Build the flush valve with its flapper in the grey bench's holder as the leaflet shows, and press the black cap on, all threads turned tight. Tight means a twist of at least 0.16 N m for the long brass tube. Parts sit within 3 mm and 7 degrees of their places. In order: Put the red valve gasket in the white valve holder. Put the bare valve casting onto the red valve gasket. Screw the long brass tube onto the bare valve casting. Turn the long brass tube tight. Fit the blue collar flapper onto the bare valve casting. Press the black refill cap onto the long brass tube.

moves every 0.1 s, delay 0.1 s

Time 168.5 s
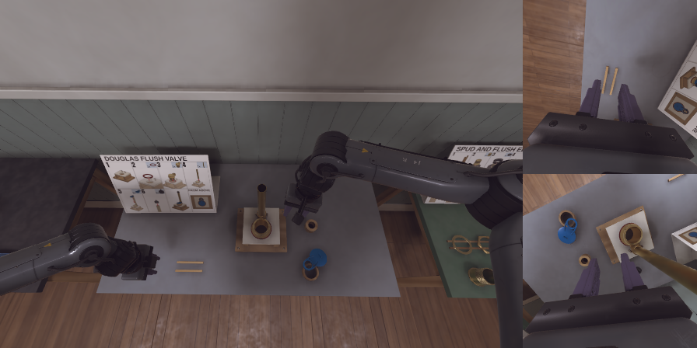C562 R530667298484598485405488528038e602576278 L413696265500600500501500600032e363582232 E500562

R528541483491516503500e526539473
R528540483490516503500e522530475
R527540484490516503500
R526540484490516502500
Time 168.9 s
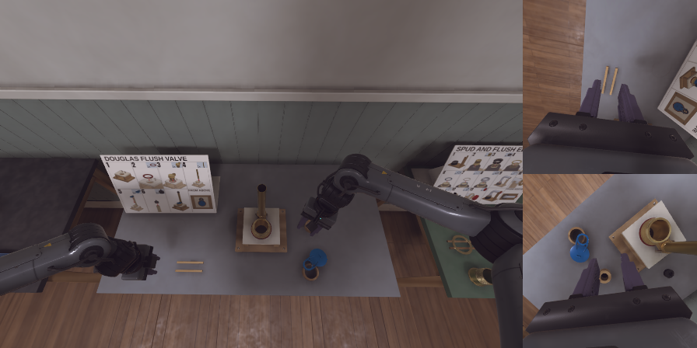C562 R543685291475594476415490552038e614593267 L413695265500600500501500600032e363581232 E500562

R526541484489515502500
R526541484489515502500
R525542484489515501500
R524542485488515500500
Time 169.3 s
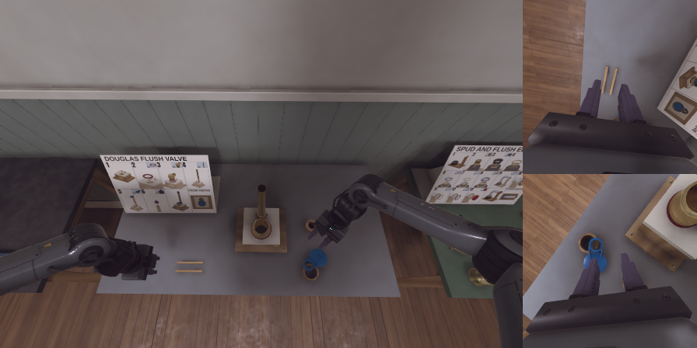C562 R554703283465588468430499572038e618602258 L413695265500600500501500600032e363581232 E500562

R522542487489513500500
R520540488492510500500
R514533491495506500500
R508524495498503500500e487517497
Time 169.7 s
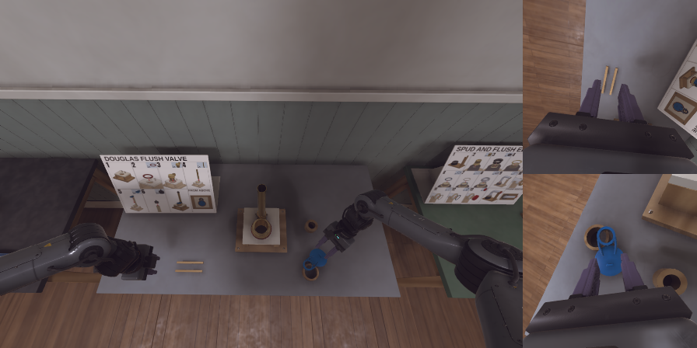C562 R564721278459582461444510582038e615611255 L413695265500600500501500600032e363581232 E500562

R503512499e493512496
R501504499
hold
hold
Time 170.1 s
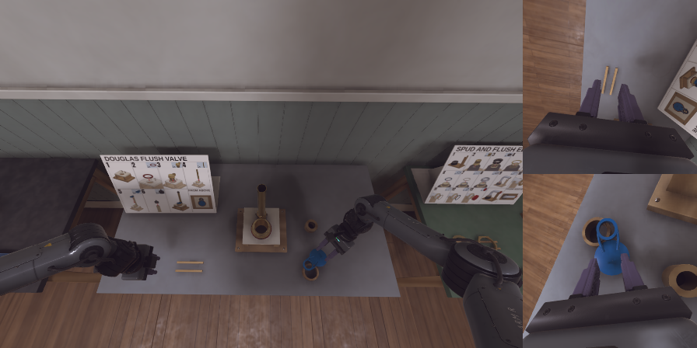C562 R565726277458582461445511583038e611616254 L413696265500600500501500600032e363581232 E500562

hold
hold
R501507500499500500488
R502515500
R500517500
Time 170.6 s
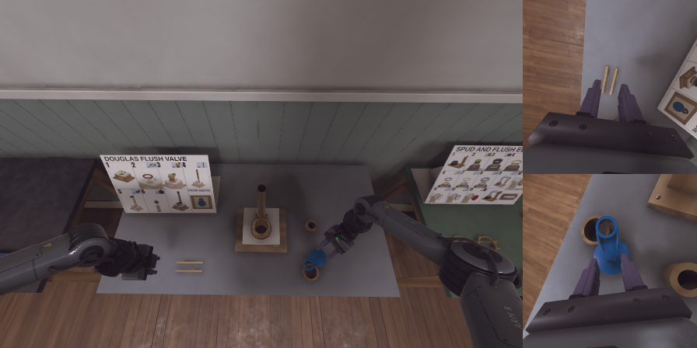C562 R565728277458582461445512583038e610617255 L413696265500600500501500600032e363581232 E500562

R500514500
R500507500
R500502500
hold
